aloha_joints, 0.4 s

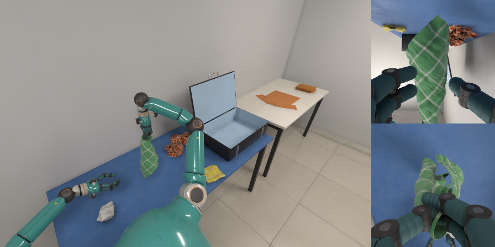R joints 158 73 -95 80 -60 110 42, 503 -251 385, 7 0 -100, -100 0 -7, 0, tips 0 2 142, 12 -4 143, -12 4 148. L joints 91 67 -59 107 -34 34 25, 505 -20 193, 0 -97 -25, 100 0 1, 36, tips 0 27 145, 12 -26 147, -12 -26 147. Torso joints 367. Base. Camera -267 97 1011, 64 -53 -56, -65 -76 -1
[1.590, 1.164, -1.031, 1.861, -0.602, 0.591, 0.440, 0.28, 0.000, 0.027, 0.145, 0.012, -0.026, 0.147, -0.012, -0.026, 0.147, 2.766, 1.281, -1.657, 1.405, -1.053, 1.918, 0.735, 0.00, 0.000, 0.002, 0.142, 0.012, -0.004, 0.143, -0.012, 0.004, 0.148, 0.367, 0.000, 0.000, 0.000]

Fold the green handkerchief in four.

[1.590, 1.165, -1.032, 1.862, -0.603, 0.591, 0.441, 0.28, 0.000, 0.027, 0.145, 0.012, -0.026, 0.147, -0.012, -0.026, 0.147, 2.761, 1.278, -1.656, 1.403, -1.054, 1.915, 0.727, 0.00, 0.000, 0.027, 0.124, 0.012, -0.021, 0.131, -0.012, -0.025, 0.130, 0.367, 0.000, 0.000, 0.000]
